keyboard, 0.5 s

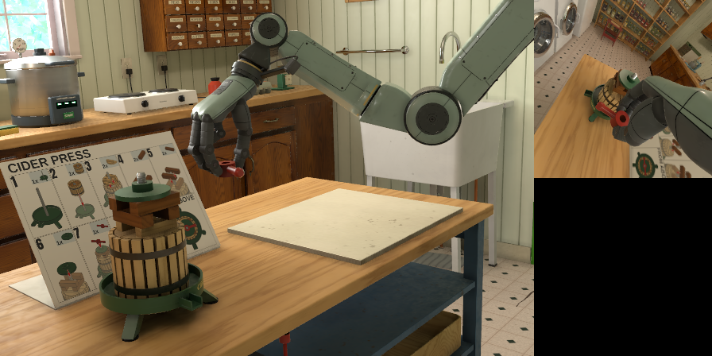R -90 236 1154, 1 100 0, -87 1 -50, 28, tips 19 32 148, 31 79 150, 8 78 149, -13 51 67. Base. Camera 482, -1 23 97, 100 5 0

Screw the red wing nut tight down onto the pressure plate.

> a85 r33 s58 q16 x15
